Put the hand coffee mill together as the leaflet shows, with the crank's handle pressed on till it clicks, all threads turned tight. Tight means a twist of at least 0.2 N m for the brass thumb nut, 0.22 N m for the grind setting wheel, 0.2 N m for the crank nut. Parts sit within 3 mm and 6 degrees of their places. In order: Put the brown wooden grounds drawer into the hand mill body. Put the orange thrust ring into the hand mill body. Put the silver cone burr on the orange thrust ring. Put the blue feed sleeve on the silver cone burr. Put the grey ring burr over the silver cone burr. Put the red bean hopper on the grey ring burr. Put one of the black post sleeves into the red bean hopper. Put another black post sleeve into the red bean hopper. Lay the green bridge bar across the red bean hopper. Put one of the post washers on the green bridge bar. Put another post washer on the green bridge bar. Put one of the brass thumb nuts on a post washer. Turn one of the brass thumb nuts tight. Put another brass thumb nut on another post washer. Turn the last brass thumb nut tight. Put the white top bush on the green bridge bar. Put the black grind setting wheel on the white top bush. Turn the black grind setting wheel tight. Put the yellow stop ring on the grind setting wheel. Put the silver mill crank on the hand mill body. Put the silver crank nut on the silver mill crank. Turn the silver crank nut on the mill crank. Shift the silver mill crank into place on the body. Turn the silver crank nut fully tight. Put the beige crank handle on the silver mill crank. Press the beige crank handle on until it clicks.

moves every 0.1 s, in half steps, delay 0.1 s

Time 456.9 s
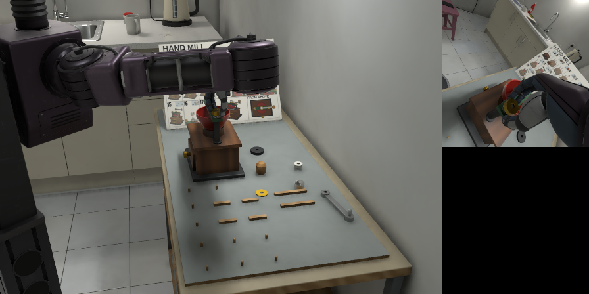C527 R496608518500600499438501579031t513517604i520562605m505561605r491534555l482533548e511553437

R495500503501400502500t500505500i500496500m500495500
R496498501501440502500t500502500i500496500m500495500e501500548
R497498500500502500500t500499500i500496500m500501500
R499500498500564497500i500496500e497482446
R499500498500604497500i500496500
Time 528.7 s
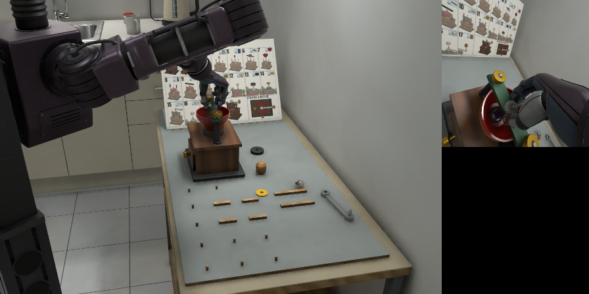C527 R492610534499600500575501566027t513520605i520559605m505559605r491536547l482535543e507538465

hold
Ri499502500
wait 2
R497476500i500501500
R497450500t500493500i500507500m500506500r500500501l500500501
R502418503500496500500t500488499i501511500m500512500r500497503l501498502
R511408509500486500500i501508500r500499504l500498504
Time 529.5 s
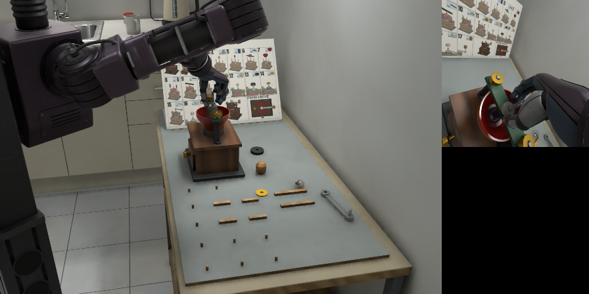C527 R492606534499600500576501565032t513518605i519563605m505561605r491536547l482535543e507536464

R536434524500466500500t500493500r500499503l500499503e498478458
R561472535500444500500r500501504l500500502e506506464
R577498544500432500500r500499504l501500501
R582506545500428500500r500499504l501500501
R582504545502428499500l500500501
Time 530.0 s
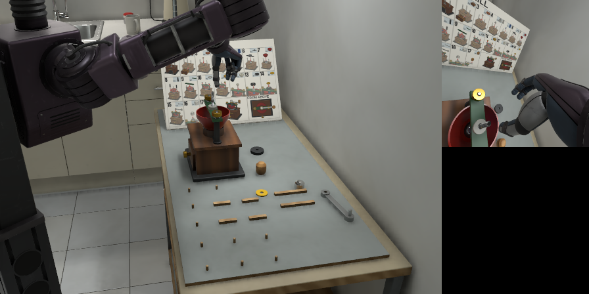C527 R502594540499600499552501586052t512506605i520571605m505572605r492534553l482533547e507533456

R581506546502428499500l500500501
R577522544503430498500l500500501
R571544543503434498500l500500501
R553576531503450498500l500500501
R533602519502468499500l500500501
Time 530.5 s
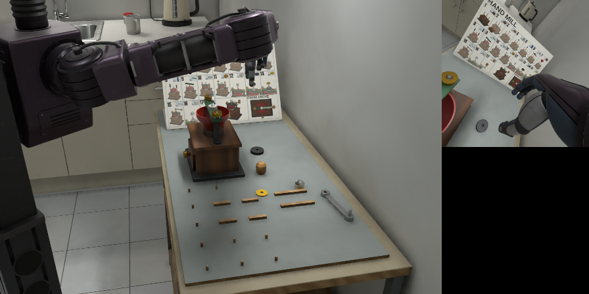C527 R522598550499600499497501600052t512506605i520571605m505572605r492533555l482533549e510548463

R515618507502484499500e499572527
R504620502l501500501e495566518
R498622501e494562519
R497622500e490570517
R497620500
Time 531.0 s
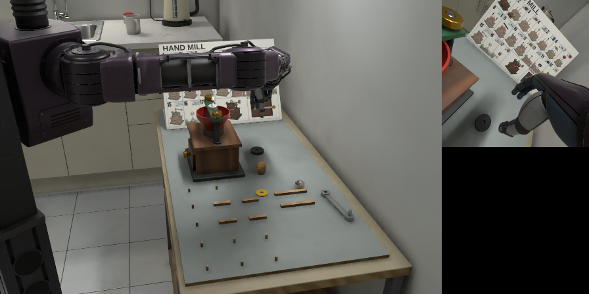C527 R527625553499600500482500598052t512506605i520571605m505572605r492533555l482533550e509566471

R497608500
R496584501
R496554501
R498526501
hold
